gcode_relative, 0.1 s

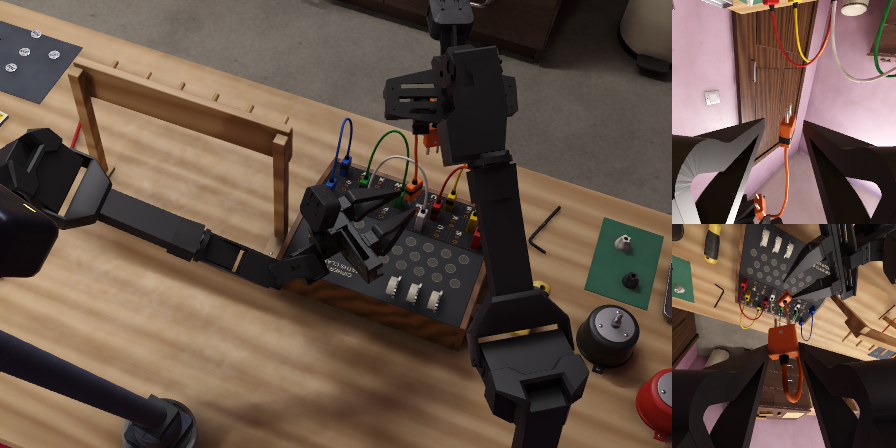R 404 -167 379, 31 24 -92, -57 82 2, 25. L 392 -144 210, 87 -48 11, 49 87 -6, 34. Camera -344 -409 1271, 51 25 -82, 50 -87 4

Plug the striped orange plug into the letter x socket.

T1 G91 G1 X0.0 Y0.0 Z0.0 A0.0 B0.0 C0.0 S20.9
T2 G91 G1 X5.2 Y-0.7 Z-0.7 A-0.1 B0.1 C0.2 S33.8
